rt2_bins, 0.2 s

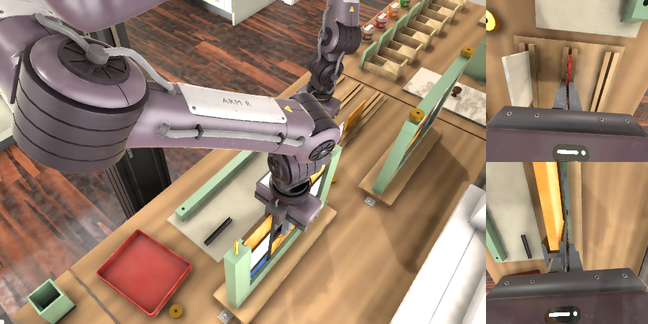R 446 -5 135, 0 0 -100, 100 0 0, 8. L 296 347 37, 0 0 -100, -100 -1 0, 3. Base. Camera 615 -325 766, -41 48 -77, 76 65 0

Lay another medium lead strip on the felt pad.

0 128 128 128 128 128 128 255 128 128 128 128 128 128 191 128 128 128
